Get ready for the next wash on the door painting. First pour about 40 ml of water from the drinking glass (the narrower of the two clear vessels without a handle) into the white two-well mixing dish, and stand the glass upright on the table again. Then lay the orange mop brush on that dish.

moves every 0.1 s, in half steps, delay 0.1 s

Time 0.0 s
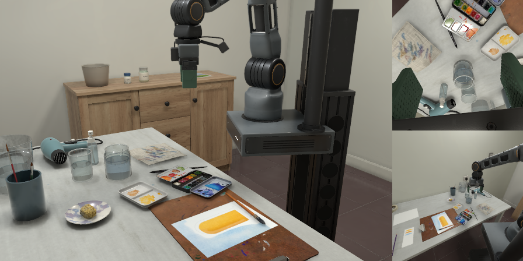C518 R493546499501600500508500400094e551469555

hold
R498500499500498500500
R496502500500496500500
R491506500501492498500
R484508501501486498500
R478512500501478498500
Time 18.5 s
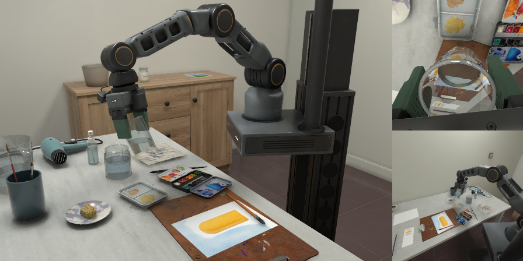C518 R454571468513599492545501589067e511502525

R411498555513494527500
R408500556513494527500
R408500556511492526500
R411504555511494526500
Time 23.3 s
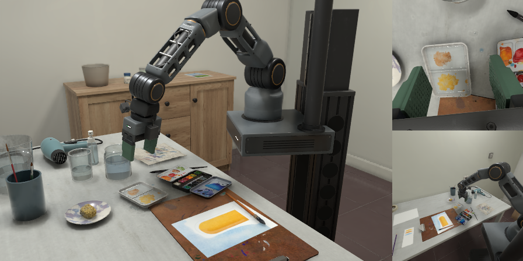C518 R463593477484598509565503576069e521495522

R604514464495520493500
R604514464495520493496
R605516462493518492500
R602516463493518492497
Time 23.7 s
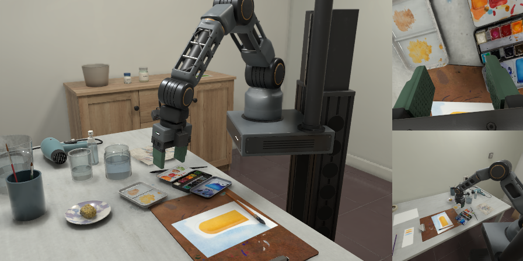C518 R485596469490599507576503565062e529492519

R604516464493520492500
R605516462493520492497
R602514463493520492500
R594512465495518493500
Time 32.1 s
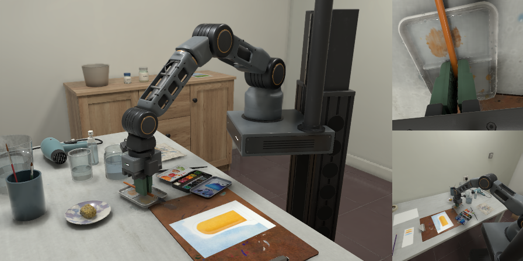C518 R463614463501600500568500574006e511515513

hold
hold
hold
R500498500500500500508
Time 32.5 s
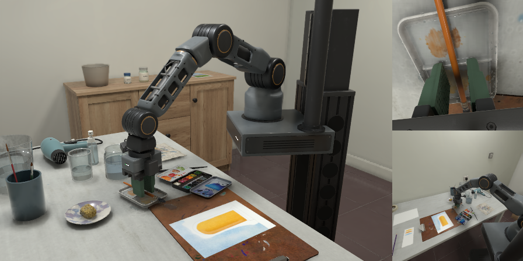C518 R463614463501600500568500574024e511515513

R500494500
R500488500500500500516
R499476502
R498464504500500500530
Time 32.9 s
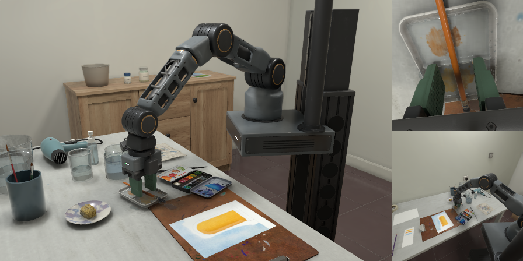C518 R463612463501600500568500574046e511514514

R491450509
R486442513500500500537
R478434520
R474430525
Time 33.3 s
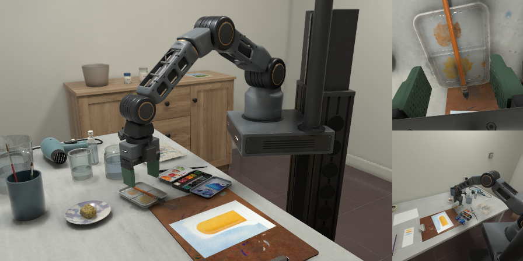C518 R461602465501600500568500574080e512507517

R473434527
R477442522
R483458516
R488474510
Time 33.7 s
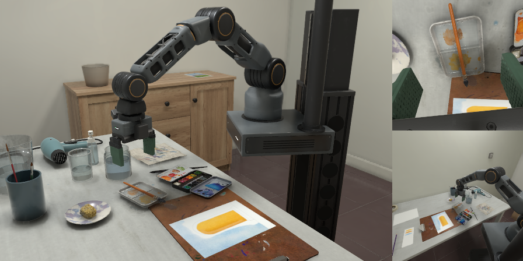C518 R455589470501600500568500574094e513502522

R495490506
hold
hold
hold
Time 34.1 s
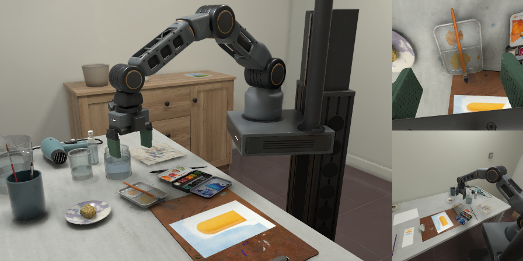C518 R454587471501600500568500574094e512502522

hold
hold
hold
hold
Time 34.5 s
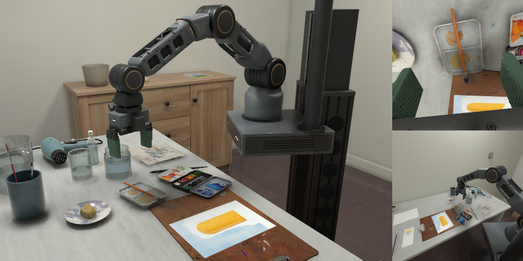C518 R454587471501600500568500574094e512502522

hold
hold
hold
hold
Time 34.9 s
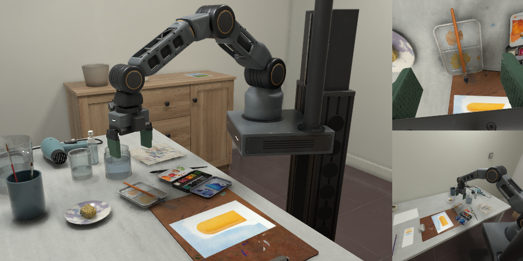C518 R454587471501600500568500574094e512502522

hold
hold
hold
hold
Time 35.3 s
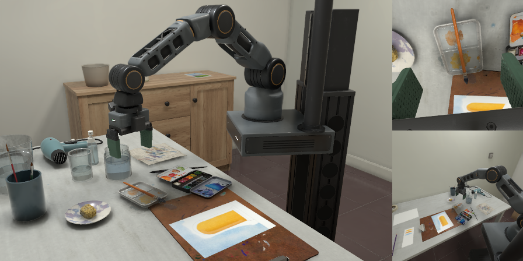C518 R454587471501600500568500574094e512502522

done
